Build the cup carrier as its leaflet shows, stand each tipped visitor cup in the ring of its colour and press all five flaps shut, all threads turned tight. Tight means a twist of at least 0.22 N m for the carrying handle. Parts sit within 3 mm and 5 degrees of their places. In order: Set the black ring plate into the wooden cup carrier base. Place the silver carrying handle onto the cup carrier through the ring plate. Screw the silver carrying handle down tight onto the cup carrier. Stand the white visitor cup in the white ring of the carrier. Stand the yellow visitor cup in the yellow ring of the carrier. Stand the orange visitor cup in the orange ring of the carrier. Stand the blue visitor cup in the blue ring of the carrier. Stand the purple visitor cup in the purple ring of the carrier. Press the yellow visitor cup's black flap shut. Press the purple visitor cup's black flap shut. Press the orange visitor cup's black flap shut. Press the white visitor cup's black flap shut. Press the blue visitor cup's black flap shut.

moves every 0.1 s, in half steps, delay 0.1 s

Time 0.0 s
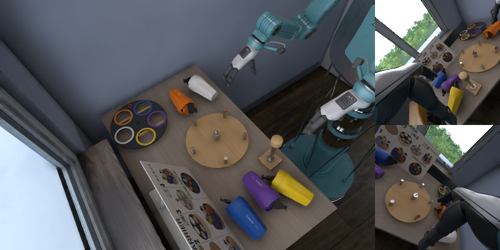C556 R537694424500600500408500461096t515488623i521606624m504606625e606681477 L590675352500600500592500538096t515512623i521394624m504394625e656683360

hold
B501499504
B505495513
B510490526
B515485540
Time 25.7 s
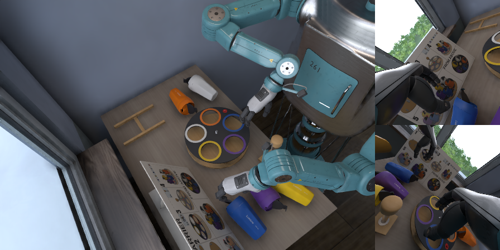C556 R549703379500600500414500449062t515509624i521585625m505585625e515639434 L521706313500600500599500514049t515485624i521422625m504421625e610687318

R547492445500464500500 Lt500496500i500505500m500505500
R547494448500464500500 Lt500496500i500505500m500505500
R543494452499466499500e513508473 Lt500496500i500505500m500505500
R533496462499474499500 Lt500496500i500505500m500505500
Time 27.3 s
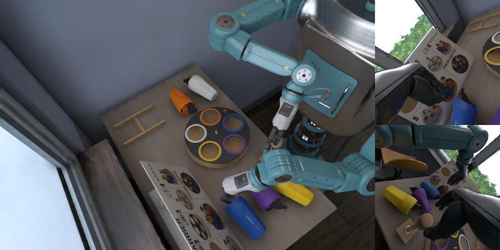C556 R564701362500600500439500421062t515509624i521585625m505585625e520638423 L521706313500600500599500514003t515465624i521448626m504446626e610687318

R500520500 Lt500495500
R501536501 Lt500495500
R500544500
R499544501 Lt500495498i500502499m500502499
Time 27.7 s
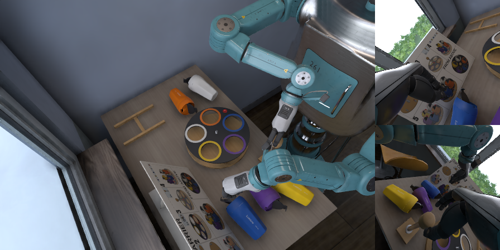C556 R564706362500600500439500421062t515509624i521585625m505585625e520642423 L521706313500600500599500514000t515461625i521450625m504449626e610687318

R500538500 Li500501499m500501499
R500530500
R500516500 Lt501495499i500501500
hold
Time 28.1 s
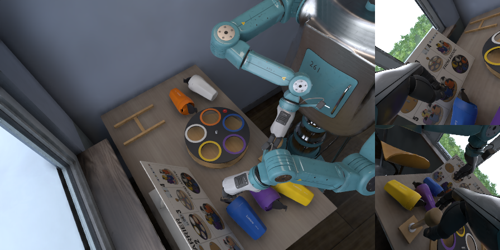C556 R564714362500600500439500421062t515509624i521585625m505585625e520647423 L521706313500600500599500514000t514461624i521452625m504450625e610687318

Lm500501500
Rt500504500i500496500m500496500
Rt500510500i500491500m500491500
Rt500512500i500488500m500488500 Li500502499
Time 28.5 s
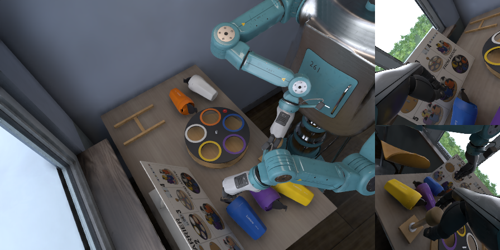C556 R564714362500600500439500421058t516510624i521583625m505583625e520647423 L521706313500600500599500514000t515460625i521450625m504451625e610687318

Rt500511500i500488500m500488500
Rt500510500i500488500m500488500 Lt501497499i500501499
Rt500506500i501491500m500488500 Lt500498499i500499500m500499500
Rt500507498i500495498m500499499
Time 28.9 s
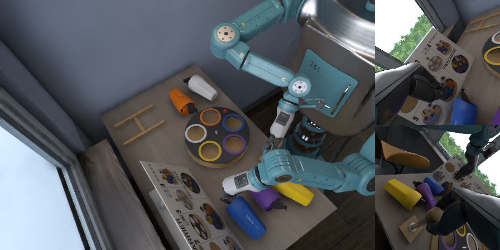C556 R564714362500600500439500421035t515520625i521571626m505570626e520647423 L521706313500600500599500514000t514461625i521452625m504451625e610687318

Rt501522494i500489496m500497497 Lt501496499i500499500m499500500
Rt503535488i499482493m500494496 Lm500501500
Rt503534488i499479493m500491496
R500496500t504534488i499476492m500488496
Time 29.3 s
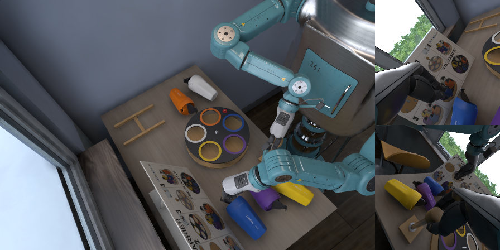C556 R564714362500600500439500421033t515522624i521571625m504570625e520647423 L521706313500600500599500514000t514461625i521452625m504451625e610687318

R500486500e501486499
R500474500e499480501 Lt501497499
R501468499e497474500
R500466500
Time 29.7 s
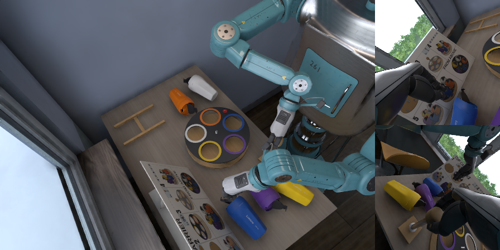C556 R564710362500600500439500421033t515523624i522570625m504570625e520643423 L521706313500600500599500514000t514461625i521452625m504451625e610687318

R500462500
R500466500
R500480500
hold
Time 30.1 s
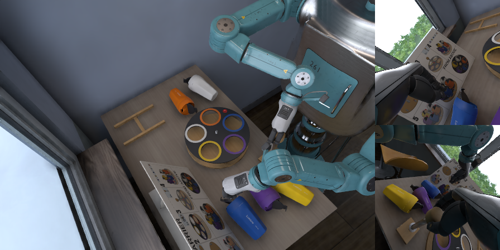C556 R564703362500600500439500421033t515523624i522570625m504570625e520639423 L521706313500600500599500514000t514462625i521452625m504451625e610687318

Lt501496498
hold
hold
R494480503500496500500 L498508521506506500500e504498496
R487456507500490500500 L497518542514510500500e504500496
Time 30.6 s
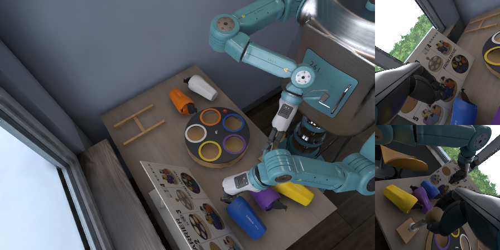C556 R564703362500600500439500421033t515523624i522570625m504570625e519638424 L521706314500600500599500514000t514462624i521452625m504451625e610687318

R479434513500486500500 L497530565521516499500e503506506
R469424517500482500500 L495538583525520497500e501508507
R450430527500478500500 L494540593527522499500t500496499e500504506
R429448536500478500500 L494540593530522499500e497506508
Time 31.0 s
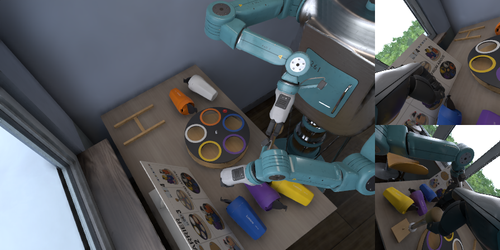C556 R558689365500600500449500414033t515523624i522570625m504570625e515629437 L520713329502599516600498501000t514462624i521452625m504451625e611688319

R416470543500478500500 L495542595531522497500e493512524
R411488546500480500500 L495542595530522499500
R409498548500480500500t505534488 L494540593530522499500
R409502548500480500500 L494540585527520499500
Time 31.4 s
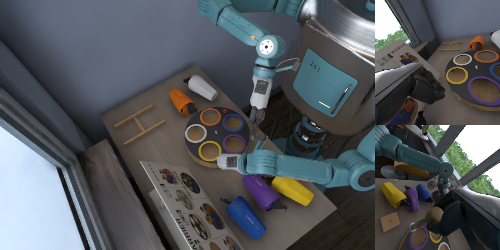C556 R540683374500600500463500407033t515523624i522570625m504570625e511629463 L519721350508593536599498484000t514462624i521452625m504451625e608691325

R409500548500480500500 L494532568521516499500i501498500
R409502548500480500500 L497524548516510499500
R412512548501480501500 L498524524508506500500
R419522543501480501500e514512548 L500532506i500498500
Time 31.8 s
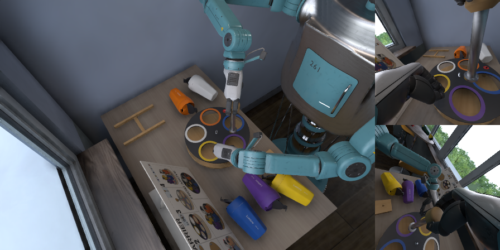C556 R521684384500600499477500403033t516522624i522570625m504570625e514632482 L518728364513587548597500474000t514461624i522452625m504451625e606692332

R442536529501484501500e508516528 L500534500i500498500
R466546517500490500500e503518509 L500532500i500498500
R487546507 L500524500
R497534503501494501500 L501516499
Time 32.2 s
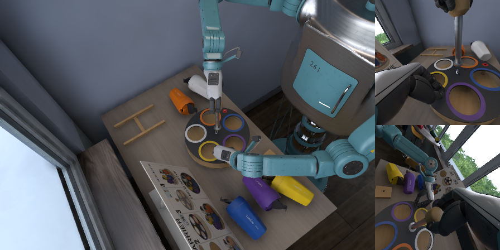C556 R510692390501600500487500401033t516522624i522570625m504570625e515636486 L518734364513587548596500473000t514461624i521452625m504451625e606693333

R500518500501468501500 L501512499
R500506500500438500500 L500512500
R497498500500420500500e492528474 L500512500
R499500501500408500500 L501510499
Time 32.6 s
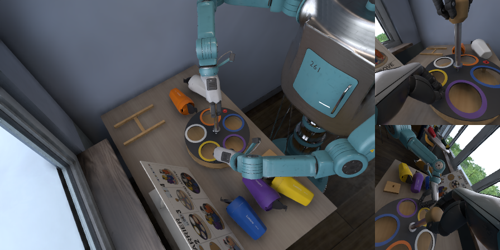C556 R510696390500600501517501401033t516522624i522570625m504570625e514639483 L518736364513587548596501473000t514462624i521452625m505453624e605693334

R500500500500400500500
R500500500499396501500
R499498499500414500500
R499498499500454500500
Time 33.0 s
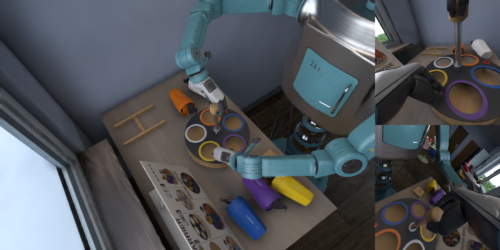C556 R510696391500600500577500437033t516522624i522570625m504570625e511644468 L518736364513587548596501473000t514462624i521452625m505453623e605693334

hold
hold
R500500500
R500502500
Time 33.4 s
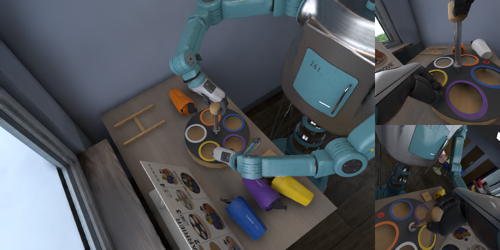C556 R510695391500600500584500446033t516522624i522570625m504570625e511645467 L518736364513587548596501473000t514462624i521452625m505453623e605693334

R499504499
R499506499
R499506499
R499506499
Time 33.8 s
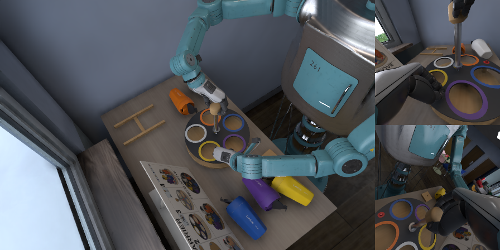C556 R510696391500600500584500446033t516522624i522570625m504570625e511645467 L518736364513587548596501473000t514462624i521452625m505453623e605693334

R499506499
R500506500
R500506500
hold
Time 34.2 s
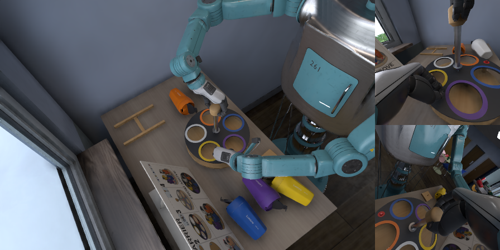C556 R510698391500600500584500446033t516522624i522570625m504570625e511646467 L518736364513587548596501473000t514462624i521452625m505453623e605693334

R499502499
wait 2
R500500500
R500502500
R500508500
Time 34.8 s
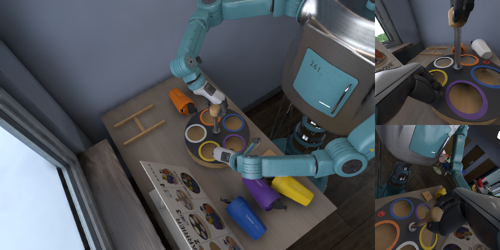C556 R510698391500600500584500446033t516522624i522570625m504570625e511646467 L518736364513587548596501473000t514462624i521452625m505453623e605693334

R499512499
R499514499e499498496
R500512500
hold
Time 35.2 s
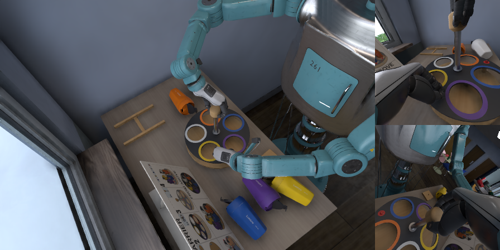C556 R510701390500600500584500446033t516523624i522570625m504570625e511646466 L518736364513587548596501473000t514462624i521452625m505453623e605693334

hold
R499504501500542500500
R499504501501584499500
R500504503500600500500i497475492m501488496
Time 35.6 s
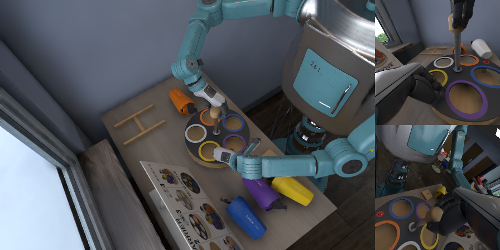C556 R510701390499600500572501430033t516523624i522570625m504570625e512646474 L518736364513586549596501473000t514462624i521452625m505453624e605693334

R499504501500598500500e515476569
R499504501499592499500
R500504500499584499500
R500504500501582499500
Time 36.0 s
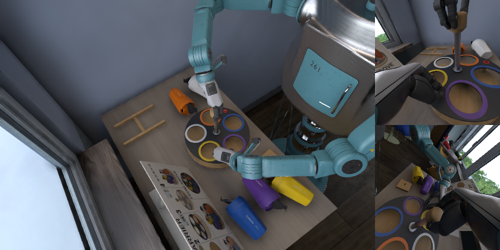C556 R510701390500600500511501401033t517523624i519571625m504570625e514641484 L518736364513587548596501473000t514462624i521452625m505453624e605693334

R500504500501582499500
R500504500500584500500
R500504500500590500500
R500504500500598500500
